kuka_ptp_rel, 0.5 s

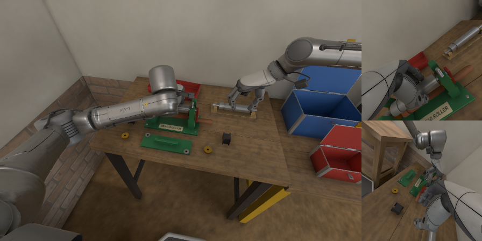R joints 88 64 -84 107 121 -48 -39, 609 -144 162, 0 0 -100, 3 100 0, 41, tips 14 22 134, 25 80 135, 7 79 135, -11 43 71. L joints 50 40 -53 120 31 -93 69, 630 106 98, 0 0 -100, -100 7 0, 26, tips 15 -29 134, 26 -72 135, 6 -72 135, -11 -73 132. Torso joints 674. Base. Head 9 47. Camera 135 12 572, 66 11 -74, 16 -99 0

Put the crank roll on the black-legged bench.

R: PTP_REL {A1 0.00, A2 0.02, A3 -0.01, A4 0.05, A5 -0.02, A6 0.03, A7 0.02}
R: GRIP(100.5)
R: SET_thumb({thumb_x -5.1, thumb_y -32.4, thumb_z -0.9})
R: SET_index({index_x -0.8, index_y 31.8, index_z -0.7})
R: SET_middle({middle_x -0.7, middle_y 32.6, middle_z 0.2})
R: SET_ring({ring_x -2.6, ring_y 49.0, ring_z 61.3})
L: GRIP(11.0)
L: SET_ring({ring_x -0.1, ring_y -0.2, ring_z -0.6})
